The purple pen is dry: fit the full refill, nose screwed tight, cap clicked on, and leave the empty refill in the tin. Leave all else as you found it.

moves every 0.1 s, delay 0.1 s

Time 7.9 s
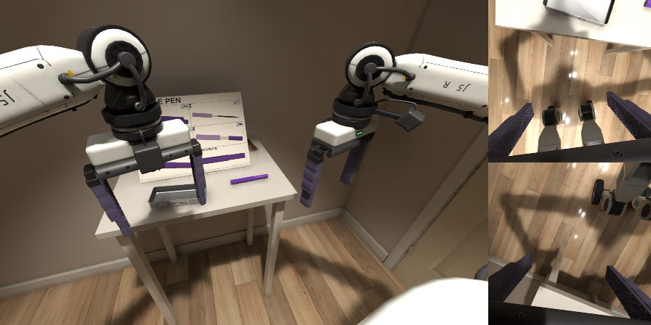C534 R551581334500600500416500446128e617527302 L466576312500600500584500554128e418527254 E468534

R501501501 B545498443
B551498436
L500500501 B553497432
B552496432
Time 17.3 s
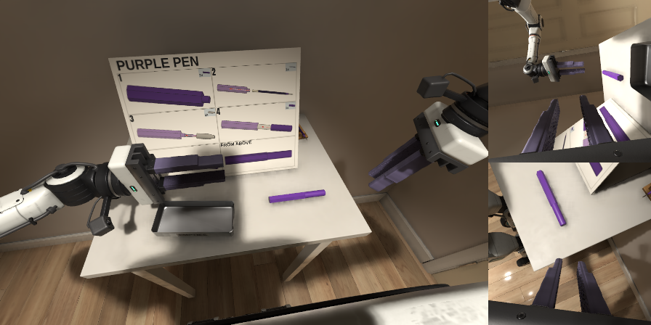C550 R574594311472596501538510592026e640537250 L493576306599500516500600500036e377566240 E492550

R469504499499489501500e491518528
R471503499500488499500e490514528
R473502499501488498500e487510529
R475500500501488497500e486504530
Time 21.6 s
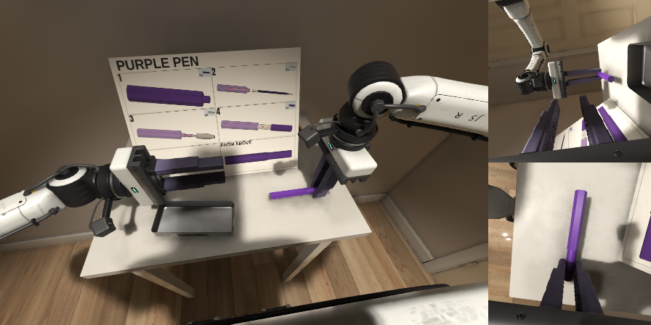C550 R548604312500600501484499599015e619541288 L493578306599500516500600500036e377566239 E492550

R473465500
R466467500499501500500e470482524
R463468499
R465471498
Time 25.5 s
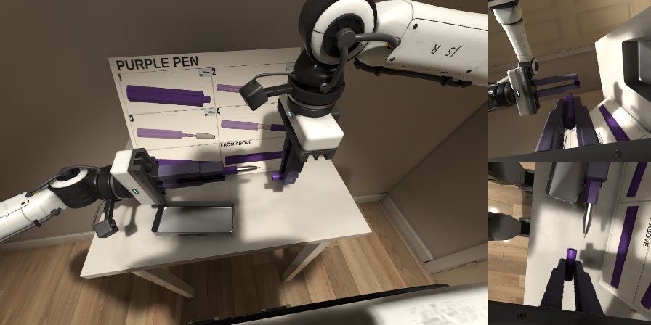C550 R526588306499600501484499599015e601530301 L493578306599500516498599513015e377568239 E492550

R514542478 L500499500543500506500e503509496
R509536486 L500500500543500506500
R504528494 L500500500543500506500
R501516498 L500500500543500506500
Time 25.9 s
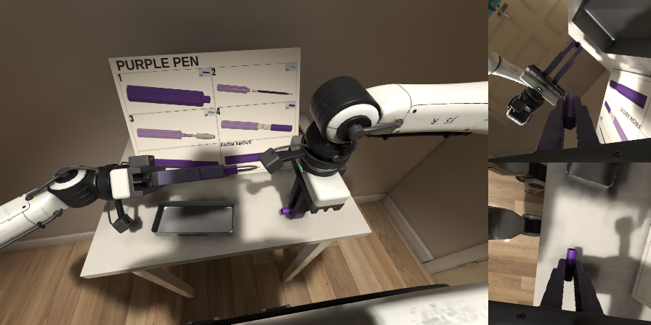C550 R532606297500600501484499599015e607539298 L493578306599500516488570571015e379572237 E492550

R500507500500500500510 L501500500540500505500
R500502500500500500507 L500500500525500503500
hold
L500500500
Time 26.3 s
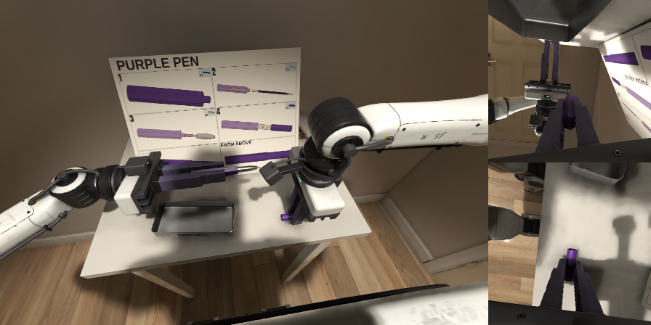C550 R532610297500600501484499599015e607541298 L493578306599500516484522596015e381577235 E492550

hold
hold
hold
hold
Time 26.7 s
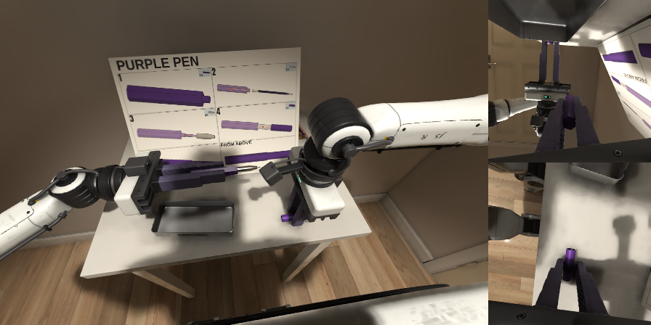C550 R532611297500600501484499599022e607541298 L493578306599500516484521596015e381577235 E492550

R499483501499500500500 L500500500519500503500
R497467503498500500500 L500500500538500505500e505508498
R491461508493500499500 L500500500543501506500
R484461515487500497500 L500500500543500506500
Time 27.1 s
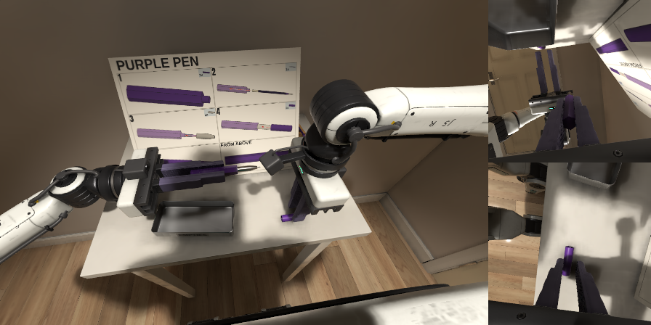C550 R532603298500600499484501599022e607538298 L493578306599500516484492598015e382579234 E492550

R478462520483500497500 L500500500543500506500
R474464521481499497500e457483519 L500500500543500506500
R471469518483499498500e457478515 L500500500543500506500
R471477513487500498500e458479511 L500500500540500506500
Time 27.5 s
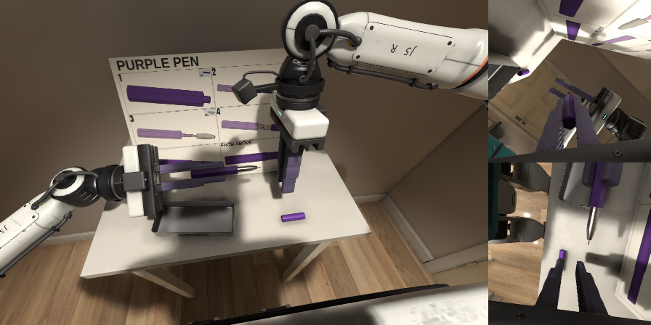C550 R523586305504597475484526595022e592531306 L493578306599500516489431572015e386585232 E492550

R482488507e475487505 L500500500525500504500
R495496502499500500500e493495501
hold
hold
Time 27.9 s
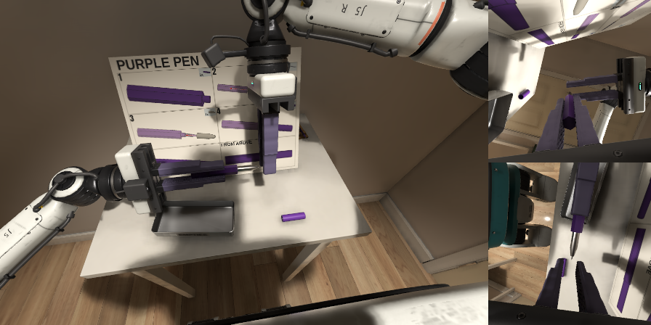C550 R514579308507593463485538591022e580525308 L493578306599500516494409540015e388588231 E492550

R499501501
hold
R495500500
R485500498500501500500
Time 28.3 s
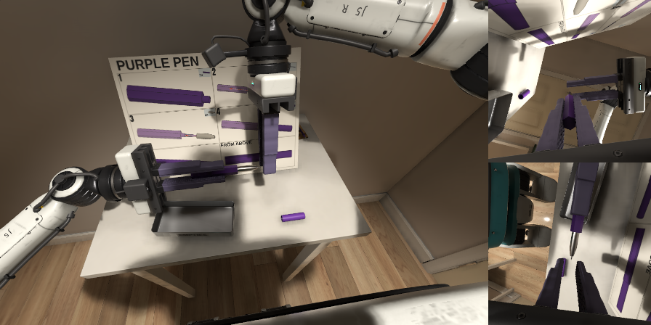C550 R514580309506593463485537592022e580525308 L493578306599500516494409541015e388588231 E492550

R478500497
R476501497500501500500
R481501498
R490500499
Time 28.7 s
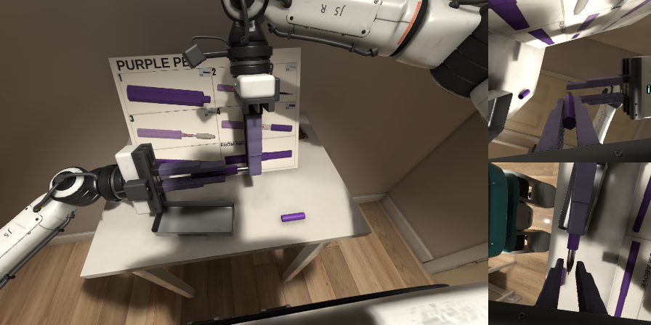C550 R506580308506593463486537592022e573525309 L493578306599500516494409541015e388588231 E492550

R496500500
R499500500
hold
R500500500500500500485
hold
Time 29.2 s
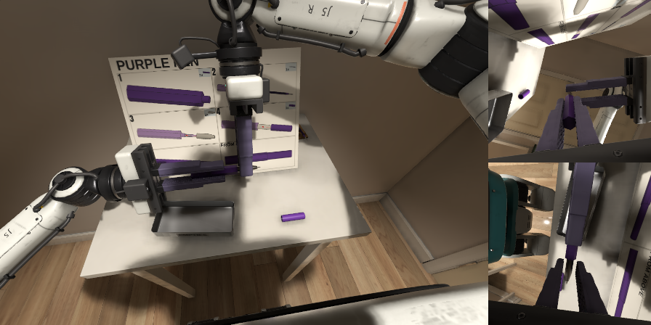C550 R503580307506593463486537592022e571525310 L493578306599500516494409541015e388588231 E492550

hold
hold
L500499499496500499500
R500500500503500501500 L500499499477501496500
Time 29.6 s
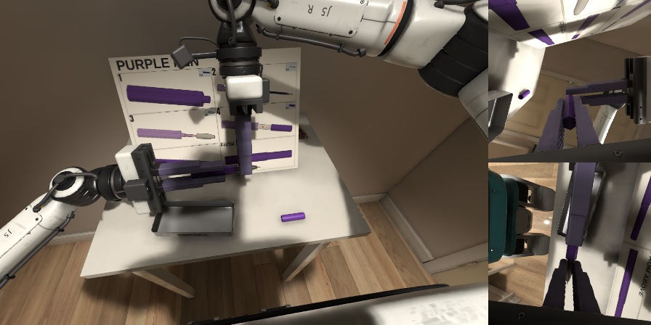C550 R503580307506593463486537592011e571525310 L493578306599500516494409541015e388588231 E492550

R501500501505500501500 L500500499457501494500
R501500501506500501504 L501500500448500493500
R500500501506500500500 L500500499446500492500e489482506
R500500501506500500500 L499499499446500492500
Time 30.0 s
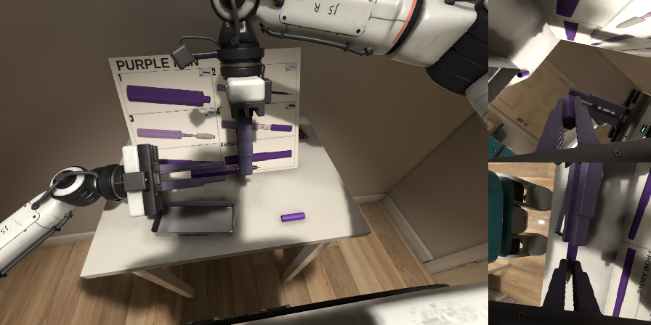C550 R503580307504595468485532594011e573524309 L493578306599500516487444582015e385584233 E492550

R500500501506500501500 L500500499446500493500
R501500501506501501500 L500500499447501493500
R500500501506501501500 L500500499447501492500
R500500501506500501500 L500500499447500492500
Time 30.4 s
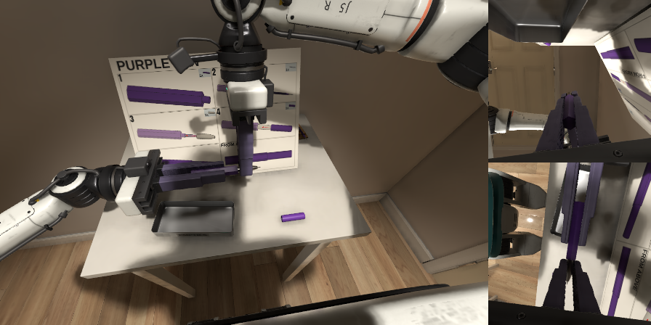C550 R503580307503597477485523596011e574522309 L493578306599500516485525596015e381577235 E492550

R500500501506500501500 L500500499447500493500
R500500501506501501500 L500500499446500493500e493482507
R500500501506501501500 L500500500446500493500
R500500501506501501500 L500499499447500493500
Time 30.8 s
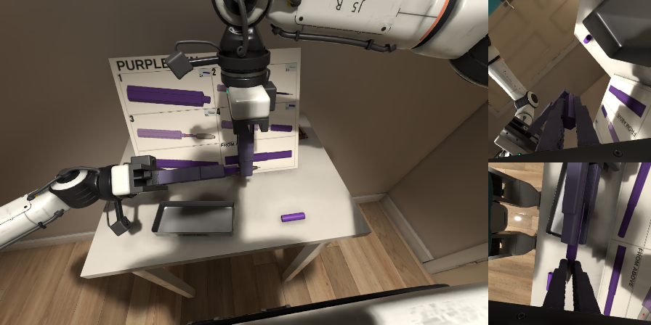C550 R503580307502599486485514598011e576520308 L493578306599500516493589546015e378570238 E492550

R500500501506500500500 L500499499447500493500
R501500501506500500500 L500500499447500492500
R500501501505501501500 L500500499447500492500
R501500501505501500500 L500500499446500493500
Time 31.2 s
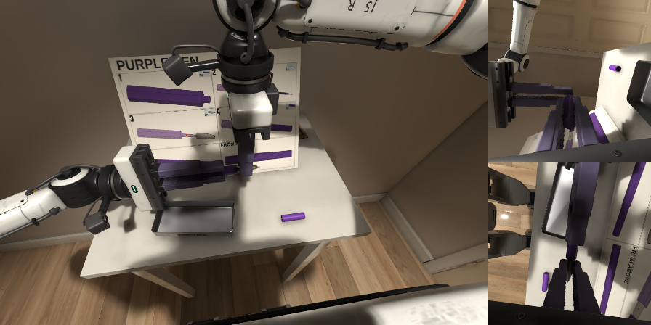C550 R503580307500600495484505599011e578519307 L493578306599500516506594466015e377564240 E492550

R501500501506501500500 L500499499446501493500
R500500501506501501500e502492497 L500500500447500493500e499484508
R501501501506500500500 L500500500447500493500
R501501501506500500500 L500500499447500493500
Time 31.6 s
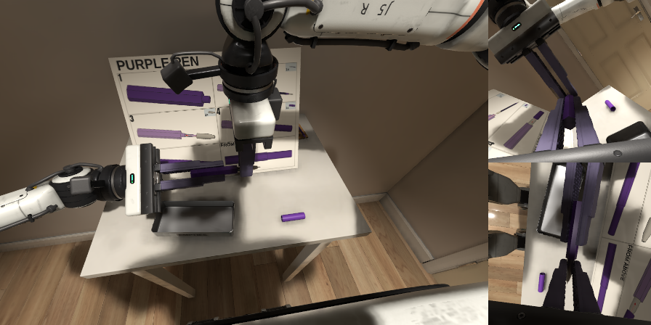C550 R503580308498600503485496599011e579516307 L493578306599500516515537408015e376558243 E492550

R501500501506501500500 L500500499447500493500
R501500501506501500500 L500499499447500492500
R501500501506500500500 L500500499446501492500
R501501501505500500500 L500500500446501493500
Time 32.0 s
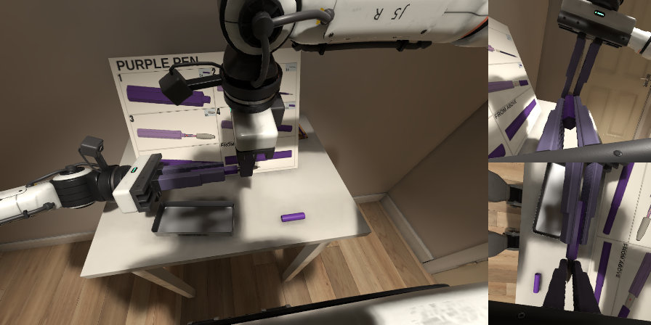C550 R503580308497599513485487598011e580514306 L493578306599500516514456411015e375553246 E492550

R501501501505501500500 L500500500447500493500e502483509
R501500500506500500500 L500500499447500493500
R500500500506500500510 L500499499451500493500
R500500500503500500507 L500500500470500496500
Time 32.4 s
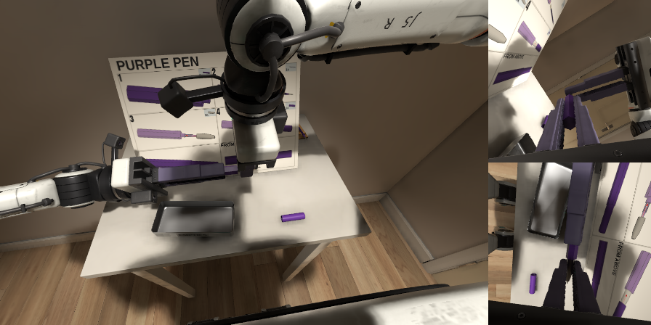C550 R503580308496598521485478597011e580513305 L493578306599500516504404473015e376546250 E492550

R500500501501500500500 L500500500490501499500
hold
L500500500504500500500
R500500499497500500500 L500500500523499503500
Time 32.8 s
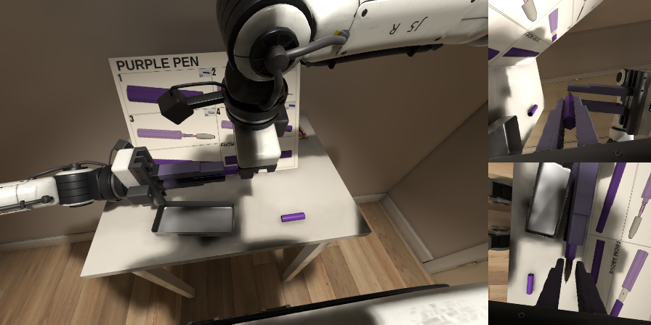C550 R503580308496597524486475596018e580513305 L493578306599500515500400500015e376544251 E492550

R500500499495500499500 L499500500544500506500
R500501500494500499500 L499500500552500507500
R500501500494500499500 L500500501553500507500
R500500500494500499500 L500500500553500508500
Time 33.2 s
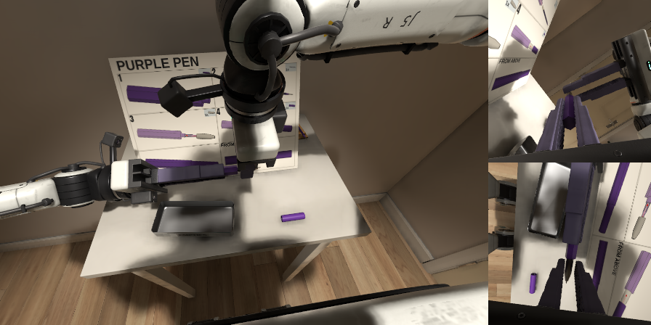C550 R503580308497598518485482597018e580514306 L493578306599500515508416447015e376548248 E492550

R500500499495500499500 L500500500553500508500
R500500499495500499500 L500500500554500507500
R500500500494500499500 L500500500554500507500e500512494
R500500500494500500500 L500500500553500507500
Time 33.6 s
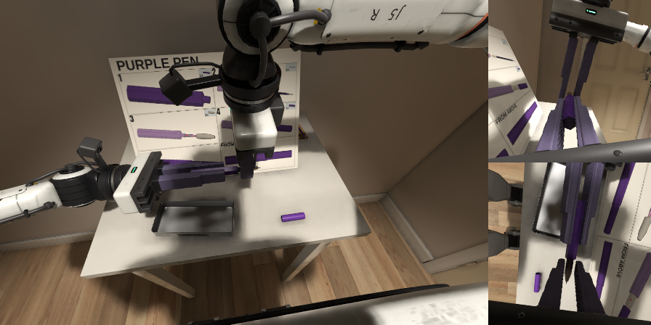C550 R503580308498600510485490598018e579515306 L493578306599500515515484403015e376555245 E492550

R500500500495500500500 L500500500553500507500
R500500499495500499500 L500500500553500507500
R500500499494500499500 L500500500553500507500
R500500500494500499500 L500500500553500507500
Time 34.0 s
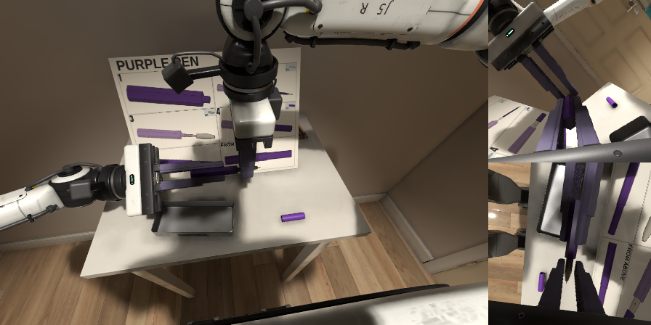C550 R503580308499600501485499599018e579517307 L493578306599500515512562422015e376560242 E492550

R500500500494500499500 L500500500553500507500e502511495
R500500500494500499500 L500500500553500507500
R500500500495500499500 L500500500554500507500
R500500500495500499500 L501500500554500507500
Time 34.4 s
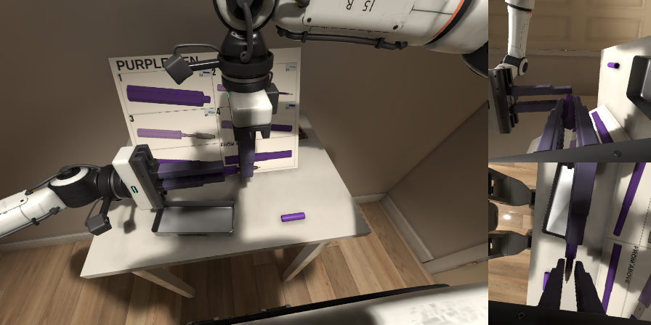C550 R503580308501600491485509598018e577519308 L493578306599500515501600493015e377566240 E492550

R500500500495500499500 L501500500553500507500
R500500499494500499500 L500500500553500507500
R500500499494500500500 L500499500553500507500
R500500500495500500500 L500499500553500507500e505512495
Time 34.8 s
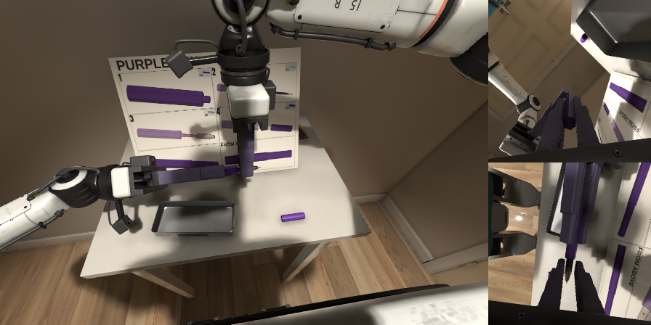C550 R503580307503598483485517597018e576520308 L493578306599500516489572569015e379573237 E492550

R501500500495500499500 L500500499553500507500
R500500500494500499500 L500500500553500508500
R500500500494500499500 L500500500553500508500
R500500500495500499500 L501500500554501507500
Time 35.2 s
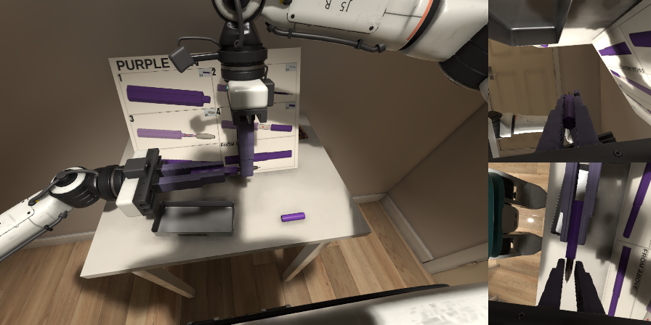C550 R503580307503597474485526595018e574522309 L493578306599500516484497599015e382579234 E492550

R500500499495500499500 L501500500554501507500e510516495
R500500500494500499500 L500500500553500507500
R500500500494500499500 L500500500549500507500
L500500500530500504500
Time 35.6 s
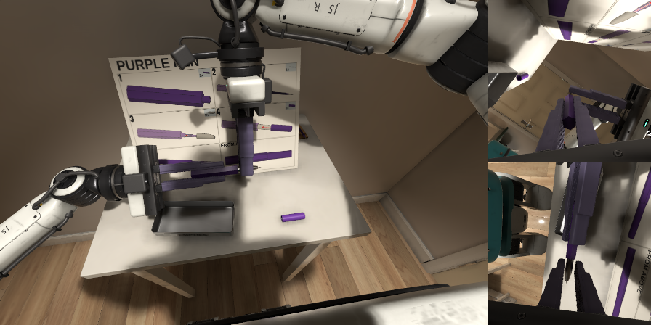C550 R503580307505594466486535593018e572524309 L493578306599500515490423564015e387586232 E492550

L500500500510500501500
hold
R500500500500500500489
hold
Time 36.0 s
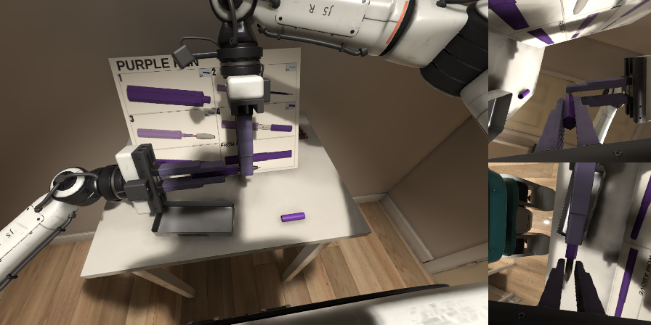C550 R503580307506593463486537592018e571525310 L493578306599500515493409541015e389589231 E492550

hold
hold
hold
hold
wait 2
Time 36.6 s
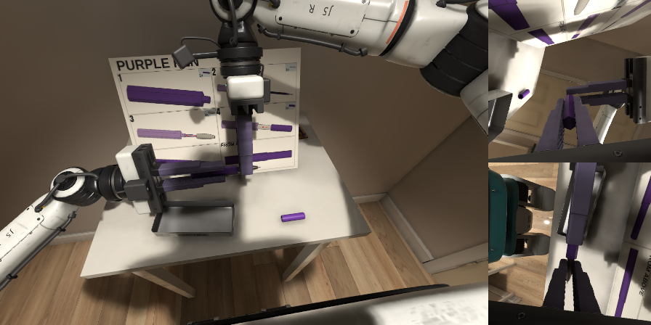C550 R503580307506593463486537592011e571525310 L493578306599500516493409541015e389589231 E492550

hold
hold
R500500500500500500504
hold
L500499499
hold
hold
R500501501
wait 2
R500500501503500500500 L501499499478500497500
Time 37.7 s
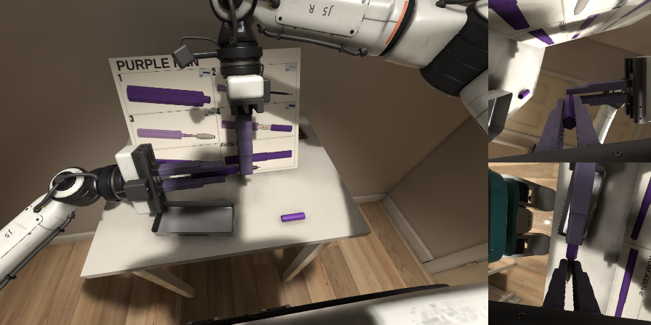C550 R503580307505593463486538592011e571525310 L493578306599500516494409541015e388589231 E492550

R500500501506500501500 L501499499454500493500
R500500501507501501500 L500499499447501492500e488482507
R500501501506501501500 L500500499446501492500
R500501501506500501500 L500500499446500492500
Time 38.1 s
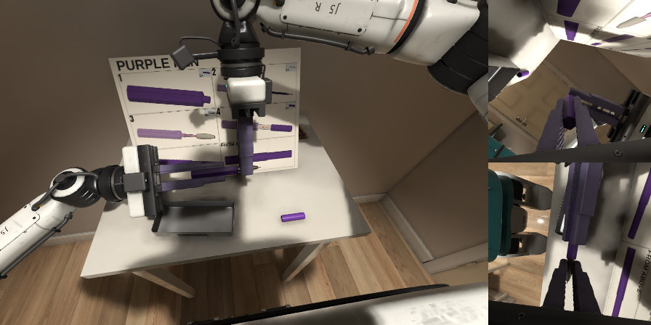C550 R503580307505595469486531594011e573523309 L493578306599500516487444582015e385584233 E492550

R500500501506500501500 L500499499446500492500
R500500501506501501500 L500499499446501492500
R500500501506501501500 L500499499446501492500
R500500501506500501500 L500499499446500492500
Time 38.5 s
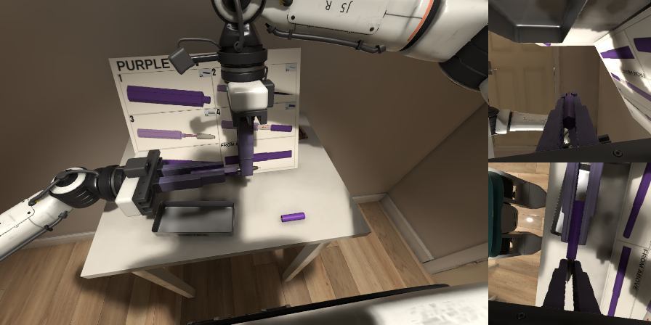C550 R503580307503597477485523596011e575522309 L493579306599500516485524596015e381577235 E492550

R500500502506500501500 L500499499446500492500e493483507
R500500501506501501500 L500499499446500492500
R500500502506501501500 L501499499445500492500
R500500502506501501500 L500499499446500492500
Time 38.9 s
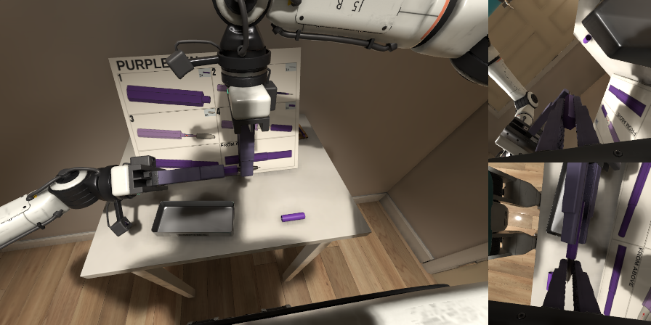C550 R503580307502599486485514598011e576520308 L493578306599500516492588547015e378570238 E492550

R500500501506501501500e504492497 L500499499446501492500
R500500501506501501500 L501499499446501492500
R500500501506501501500 L501499499446500492500
R500501501506501501500 L500499499446500492500
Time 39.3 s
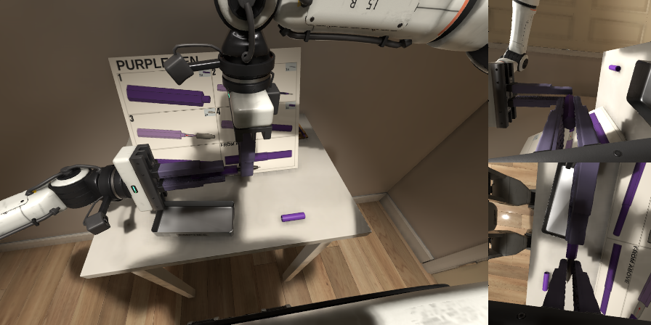C550 R503579307500600494485506599011e578517307 L493578306599500516505594467015e377564241 E492550

R500501501506501501500 L500499499446501493500
R500500501506501500500 L501499499446501492500e498483508
R500500502506500500500 L501499499446500492500
R500501501506500501500 L500499499446500493500
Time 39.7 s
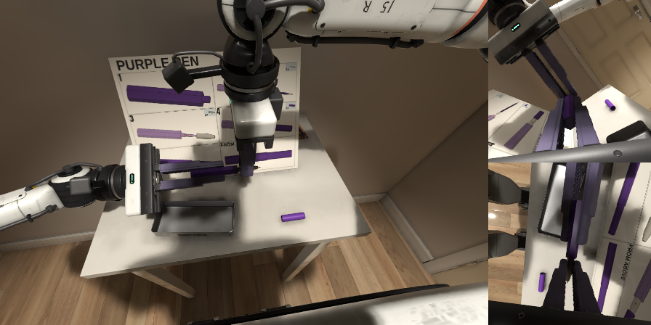C550 R503580308499600503485497599011e579516306 L493578306599500516515538409015e376558243 E492550

R500501501506501501500 L501499499446501493500
R501500501506501500500 L501499499447501492500
R500500501506500500500 L500499499447500492500
R500501501506500500500 L500499499446500492500
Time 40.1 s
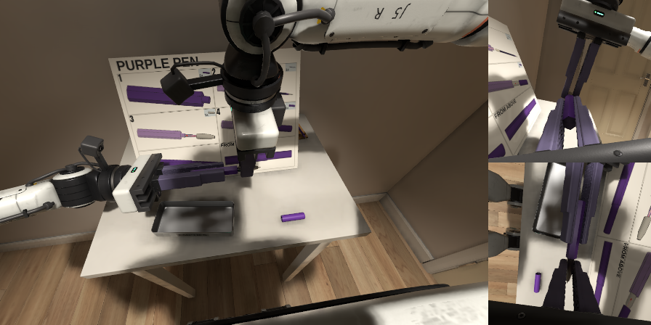C550 R503580308497599512485488598011e580514306 L493578306599500516514456411015e375552246 E492550

R501501501506500501500 L501500499446500492500
R501501501506501501500 L501499499447501492500
R500500501506501500510 L500499499451501493500
R500500501504500500507 L500499499470501495500
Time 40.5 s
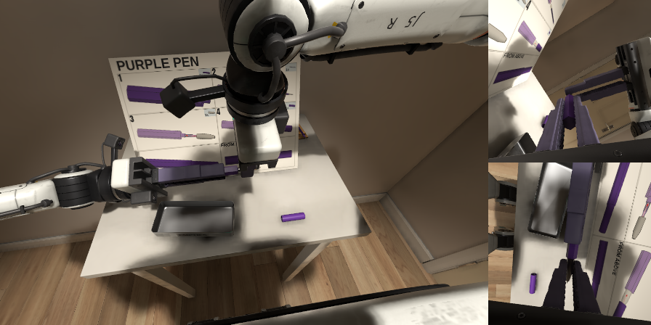C550 R504580308496598521486479597011e580513305 L493578306599500516505404473015e376547249 E492550

L500500499490500498500
hold
L500500501504500501500
R500500500497500499500 L500500501524500503500e500504499
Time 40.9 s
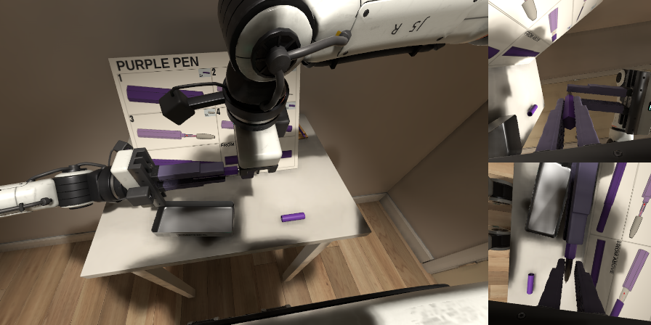C550 R504580308496597524486475596018e580512305 L493578305599500516500400500015e376545250 E492550

R500500500495500499500 L500500500544500506500
R500500499494500500500 L499501500552500507500
R500500499494500500500 L500500500553500508500
R500500500495500499500 L500500501553500508500
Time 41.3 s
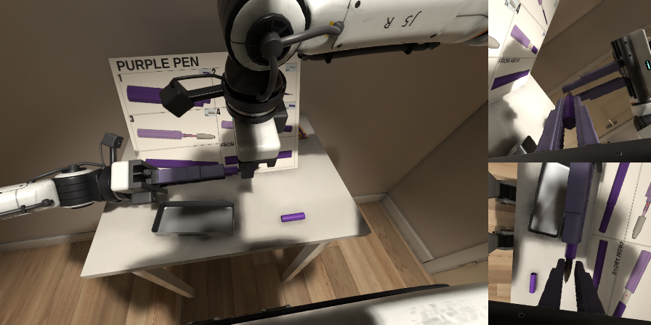C550 R504580308497598518485482597018e580513305 L493578305599500515508416447015e376548248 E492550

R500500500495500499500 L500500500553500507500
R500500499494500499500 L499500500553500507500
R500500500494500499500 L500500500553499507500
R500500500494500499500 L500500500554500507500
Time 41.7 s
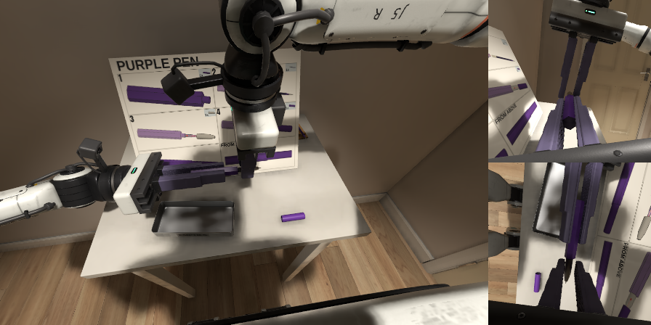C550 R504580308498600509485490598018e580515306 L493578306599500515515483403015e375555245 E492550

R500500500495500499500 L500500500554500507500e501510496
R500500499495500499500 L500500500553500508500
R500500499494500499500 L501500500553500508500
R500500500494500499500 L500500500553500507500
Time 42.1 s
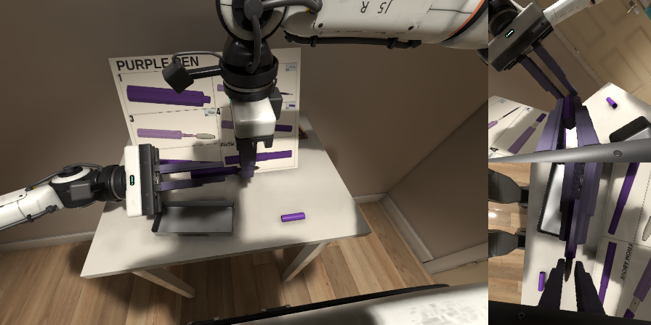C550 R504580308500600501485499599018e579516307 L493578306599500515512562423015e376559243 E492550

R500501500495500500500 L500500500553500507500
R500500500495500500500 L500500500553500507500
R500500500494500499500 L500499500553500507500
R500500499494500499500 L500500500553500507500
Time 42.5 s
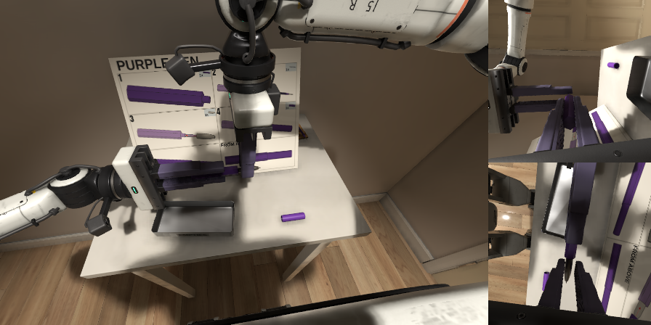C550 R504580308500600492485508599018e578518307 L493578306599500516501600493015e377566240 E492550

R500500500495500499500 L500500500553500507500
R500500500495500499500 L501500500554500507500e505513495
R500500500494500499500 L500500500554500507500
R500500499494500499500 L500500500553500508500
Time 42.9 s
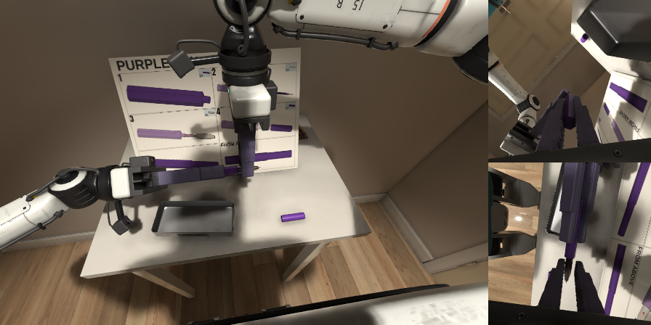C550 R504580308502599483485517597018e576520308 L493578306599500516489572569015e379572237 E492550

R500500500495500499500 L500500500553500508500
R500500500495500499500 L500500499553501507500
R500500499494500499500 L500500500553501507500
R500500499494500499500 L500500500553500507500e508514495
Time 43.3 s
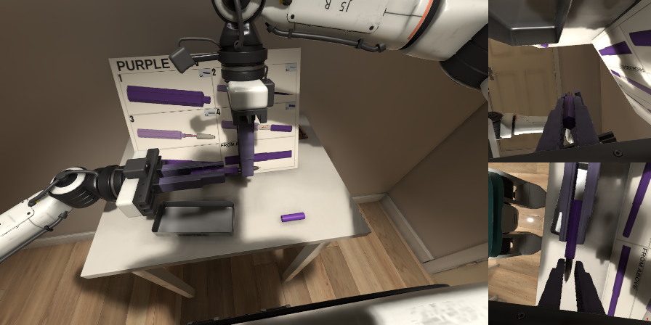C550 R504580308504597475486526596018e574522309 L493578306599500516485496599015e382579234 E492550

R500500500494500500500 L501500500553500507500
R500500500495500500500 L501499500554500507500
R500500500495500499500 L500500500550500507500
L500500500530500505500
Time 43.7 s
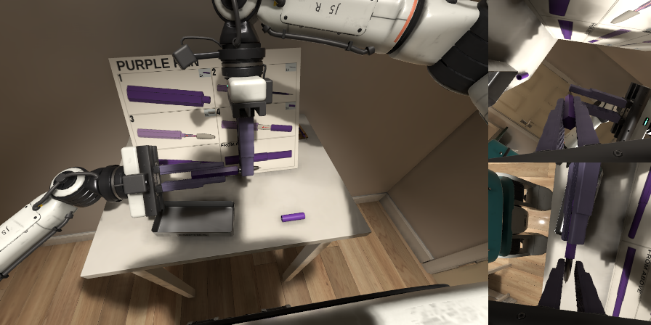C550 R504580307505594466486534593018e572524309 L493578306599500515490423563015e387586232 E492550

L500500500510500502500
R501500500500500500500
R500500500500500500489 L500500500
hold
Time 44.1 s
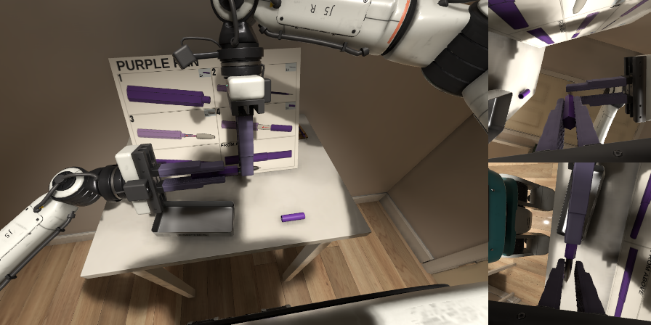C550 R504580307505593463486537592018e571524310 L493578306599500515494409540015e388589231 E492550

hold
hold
hold
hold
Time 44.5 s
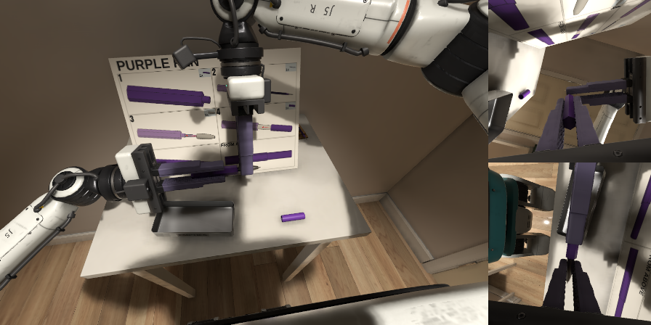C550 R504580307505593463486537592011e571524310 L493578306599501516494409541015e388589231 E492550

hold
R500500501500500500504
hold
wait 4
R500500501503500500500 L500500499477501496500
